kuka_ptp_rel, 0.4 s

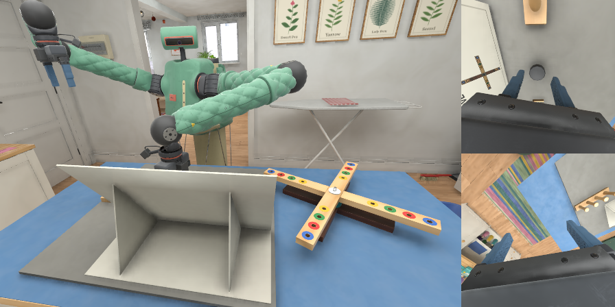R joints 117 25 -94 92 -66 97 -112, 739 3 395, 0 0 -100, 0 100 0, 110. L joints 111 67 -120 102 96 -78 127, 734 495 64, -1 0 -100, -100 -9 1, 55. Torso joints 594. Base. Camera 1134 937 449, -78 -46 -41, -49 87 -4

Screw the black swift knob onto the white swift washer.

L: PTP_REL {A1 -1.87, A2 -0.02, A3 0.01, A4 -0.11, A5 -1.25, A6 2.22, A7 0.19}
